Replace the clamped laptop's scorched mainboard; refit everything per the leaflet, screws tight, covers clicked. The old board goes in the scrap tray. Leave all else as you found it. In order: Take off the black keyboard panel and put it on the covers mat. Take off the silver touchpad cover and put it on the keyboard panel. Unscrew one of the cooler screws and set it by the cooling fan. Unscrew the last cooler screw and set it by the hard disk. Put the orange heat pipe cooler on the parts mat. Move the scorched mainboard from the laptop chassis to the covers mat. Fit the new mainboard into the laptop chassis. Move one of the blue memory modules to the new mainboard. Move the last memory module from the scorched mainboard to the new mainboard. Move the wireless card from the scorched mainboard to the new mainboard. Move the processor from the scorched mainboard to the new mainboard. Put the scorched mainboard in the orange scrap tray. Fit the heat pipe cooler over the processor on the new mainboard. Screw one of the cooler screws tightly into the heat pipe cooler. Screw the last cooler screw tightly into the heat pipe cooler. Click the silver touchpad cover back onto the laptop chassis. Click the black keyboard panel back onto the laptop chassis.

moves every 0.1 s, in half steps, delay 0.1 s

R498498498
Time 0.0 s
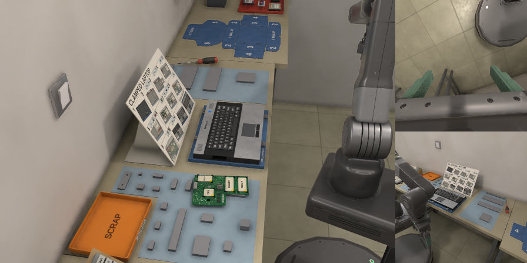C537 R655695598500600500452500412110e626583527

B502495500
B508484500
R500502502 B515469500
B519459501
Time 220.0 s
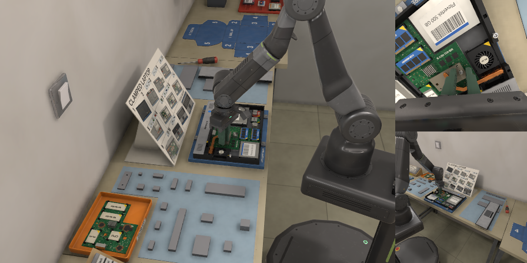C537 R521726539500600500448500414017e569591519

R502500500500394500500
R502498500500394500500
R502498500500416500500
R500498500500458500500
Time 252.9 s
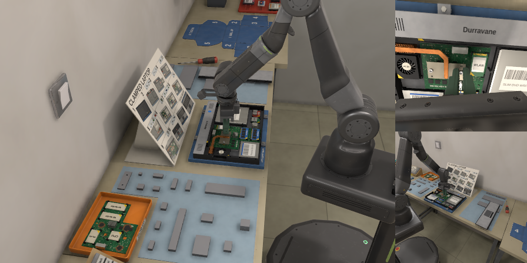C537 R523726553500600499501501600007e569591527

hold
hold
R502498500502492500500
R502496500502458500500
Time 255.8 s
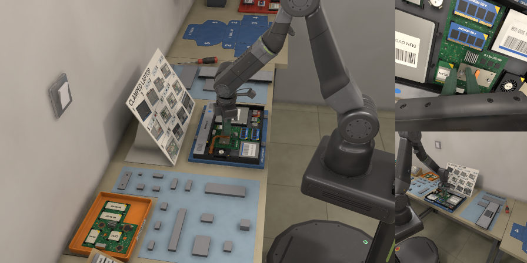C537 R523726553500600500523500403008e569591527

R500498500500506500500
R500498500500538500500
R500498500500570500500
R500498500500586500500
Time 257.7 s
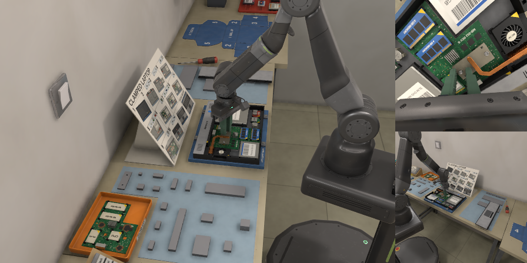C537 R523726553500600500431500428017e569591527

R504500500500494500500
R504500500500456500500
R502498500500416500500
R502498500500396500500
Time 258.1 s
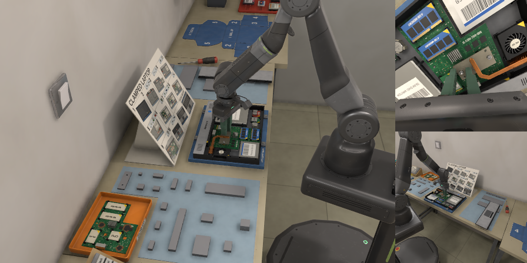C537 R523726553500600500457500410017e569591527

R502498500500394500500
R502500500500394500500
R500500500500400500500
R500498500500436500500
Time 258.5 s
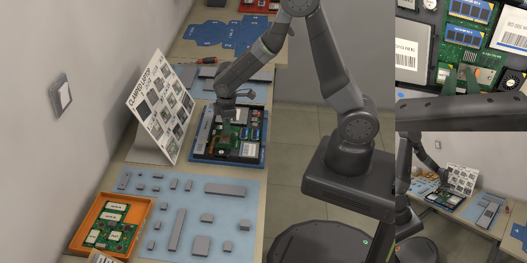C537 R523726553500600500524500403017e569591527

R502498500
hold
R502500498500500500483
hold
R502498500
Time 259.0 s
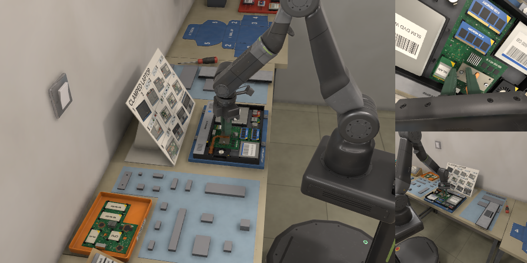C537 R523726553501600500542500409017e569591527

hold
hold
hold
hold
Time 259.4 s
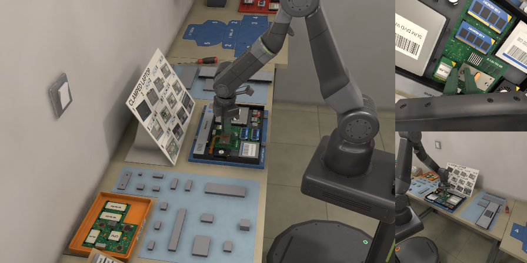C537 R523726554500600501541501409012e569591527

hold
hold
hold
hold
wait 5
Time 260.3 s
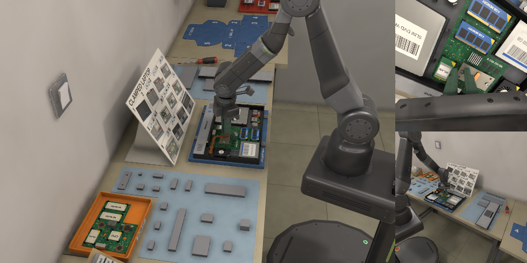C537 R523726553501600500540500408008e569591527

R498498500500506502500
R498498500500544502500
R498498500500584502500
R498498500500604502500
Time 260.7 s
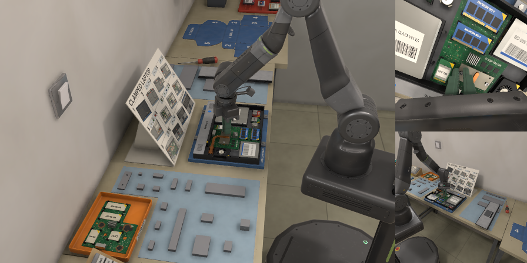C537 R523726553501600500529500404007e569591527

R500498500500608502500
R500498500500608500500
R502498500500600500500
R502498500500564500500
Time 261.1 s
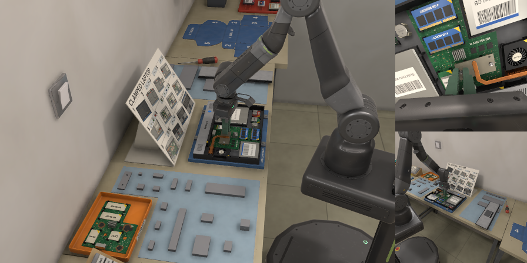C537 R523726553500600500445500416007e569591527

hold
hold
hold
R500498500500500500510
hold
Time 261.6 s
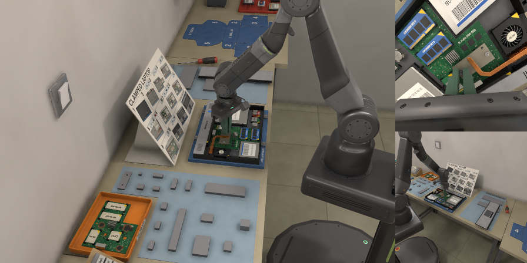C537 R523726553500600500431500428007e569591527

hold
hold
R502500500
hold
hold
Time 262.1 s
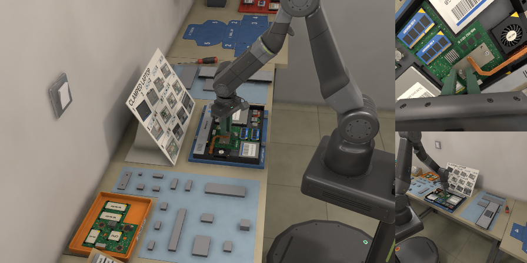C537 R523726553500600500431500428017e569591527

hold
R504484502
R504470510
R508468540502494500500
R512476570500488500540
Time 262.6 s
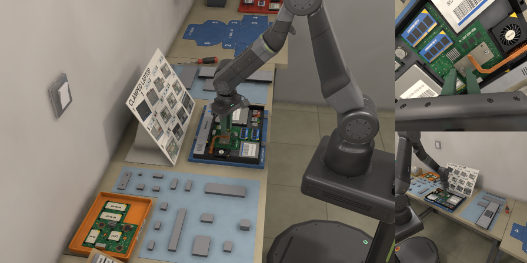C537 R523723554500600500431500428017e571590527

R516486592500486500540
R516492602500486500540
R518496606500484500540
R518498606500484500540
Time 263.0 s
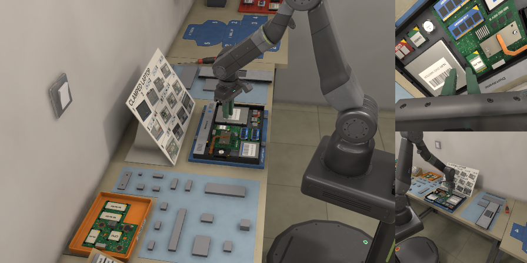C537 R526719572500600500438500421017e573590535

R518500604502484500540
R516500604502484500538
R516498604502484500500
R518498604502484500500
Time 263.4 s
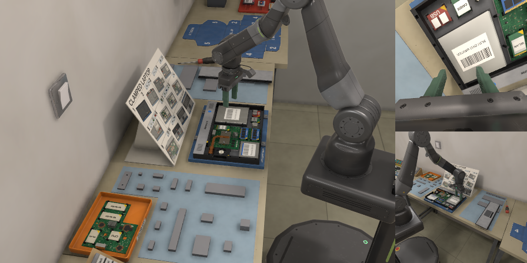C537 R529720596500600499448500414057e572594548

R518498604502484500500
R516500604500486500500
R516500604500486500500
R518498602502484500500
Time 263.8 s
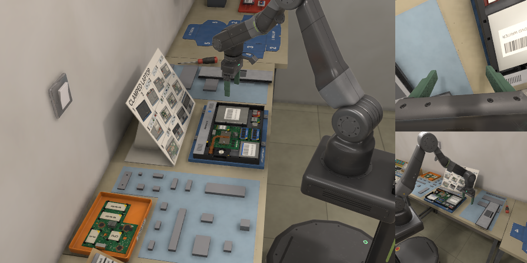C537 R532719619500600499459499409093e572600561

R518498602502484500500
R516498604502484500500
R516500604502484500500
R516502602500484500500
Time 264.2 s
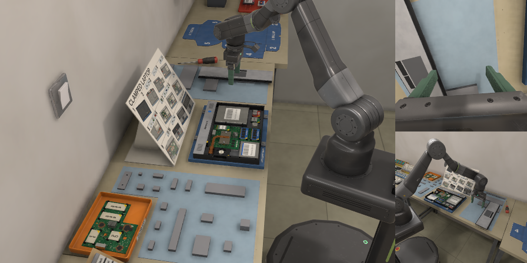C537 R536719642500600500470500405093e572609574

R514508596500486500500
R512516584502488500500
R510522556502492500500
R506524528502496502500
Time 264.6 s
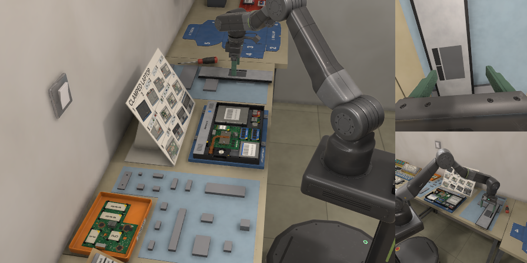C537 R539722663500600499481499402093e572621587

R502514508
hold
hold
hold
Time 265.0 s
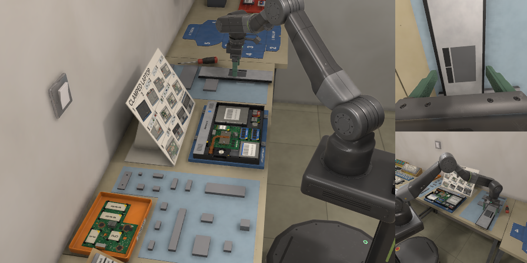C537 R540725667500600500482500402093e572625590

hold
hold
R500496496
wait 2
R500498498
hold
R500502498
R500510498
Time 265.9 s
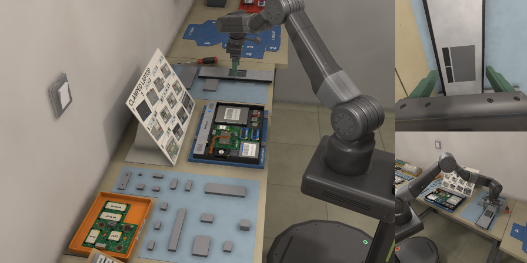C537 R539725667500600500482500402093e572625590

R500516498
R500516496
R502512496
hold
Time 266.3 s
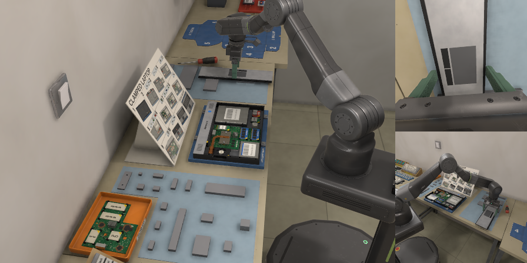C537 R539728666500600500482500402093e571626591

hold
R500498498500500500460
R500498498500500500460
R500498498500500500460
hold
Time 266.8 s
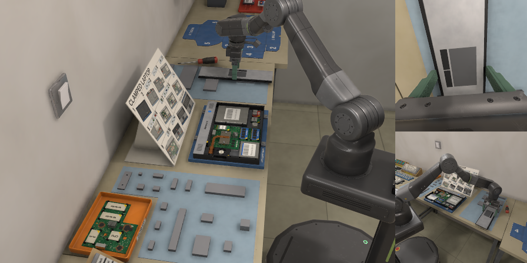C537 R539729666500600500482500402093e571627591

R502498498500500500490
R502498498500500500490
R500498498500500500490
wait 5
R502482496
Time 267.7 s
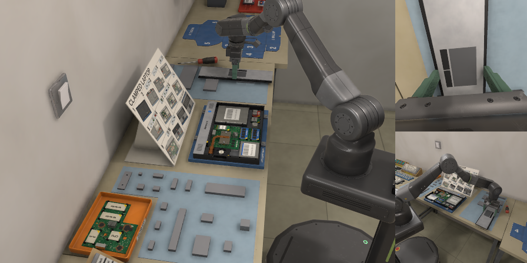C537 R539729667500600500482500402085e571627591

R502464492
R502450472500510500500
R502446446500522500500
R504462418500532500500
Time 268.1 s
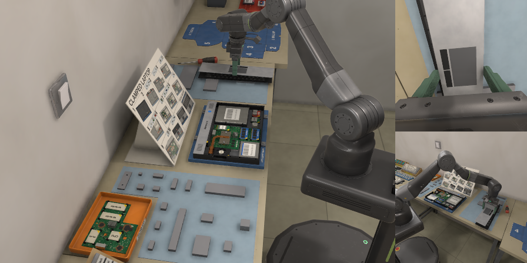C537 R540722663500600500477500403085e572622588

R506484398500540498500
R506496390500542498500
R506496388500542500500
R506496390500544500500
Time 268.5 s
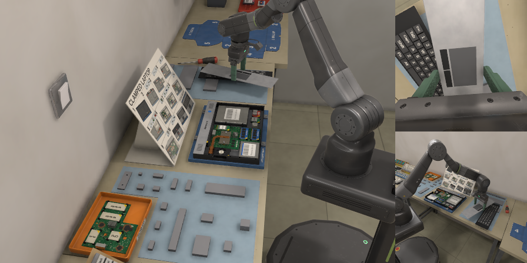C537 R541719641500600500450500413085e574608575

R506498390498544500500
R506498390498544500500
R506498390500544500500
R506498390500544500500
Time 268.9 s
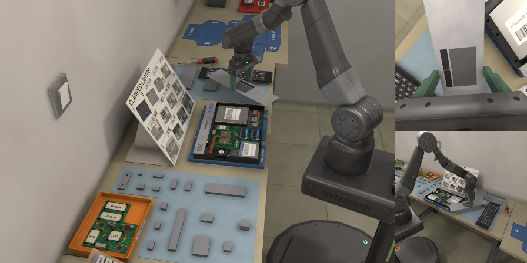C537 R542719618500600500424500435085e577598561

R506498390498542500500
R506498390498542500500
R506498390500544500500
R506498390500544500500
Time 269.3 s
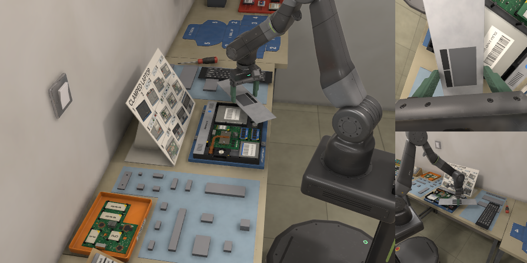C537 R543719594500600500407500463085e580591548

R508498392498544500500
R508498392498544500500
R506498394500544500500
R504500402500540502500
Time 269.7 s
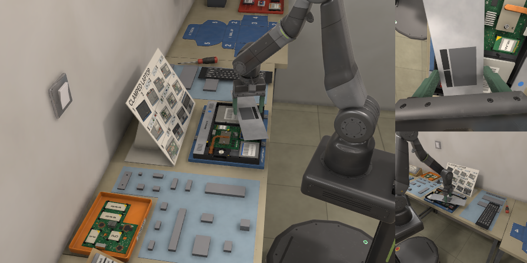C537 R544719571500600500400501495085e584586535

R506506418498532502500
R504514446498522500500
R502516472500512500500
R500512490
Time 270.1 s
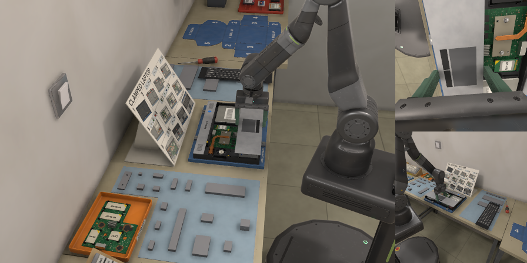C537 R545721556500600500401500516085e585584527

hold
hold
R502498500
hold
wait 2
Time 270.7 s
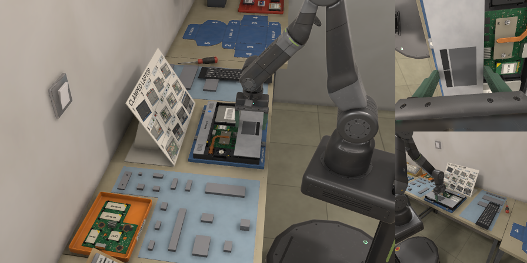C537 R545722555500600500401500517085e584584526

R502500502
hold
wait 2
R502504500
R502508500
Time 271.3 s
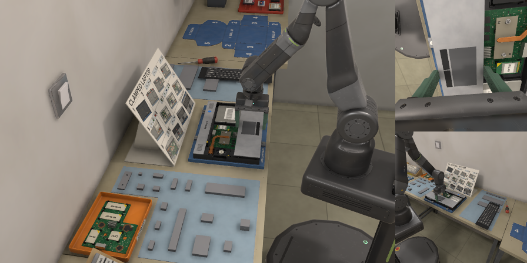C537 R545722555500600500401500517085e584584527

R502510500
R500506500
R500502500
hold
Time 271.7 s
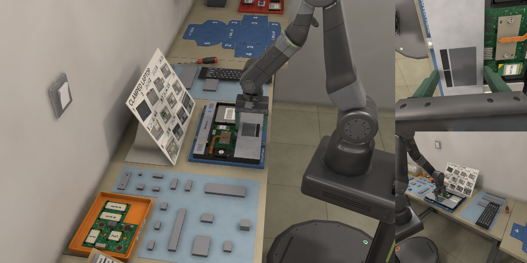C537 R545724555500600500401500517085e582585527

hold
R502506500
R502514500
R502522500
R502528500
hold
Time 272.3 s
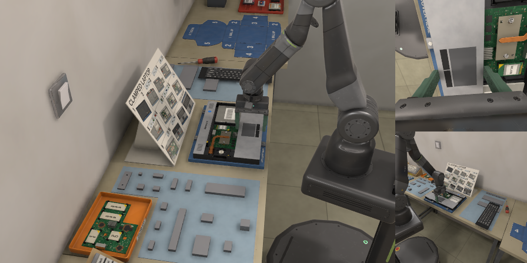C537 R545724555500600500401500517085e581585527

hold
R502520500
R502512500
R502504500
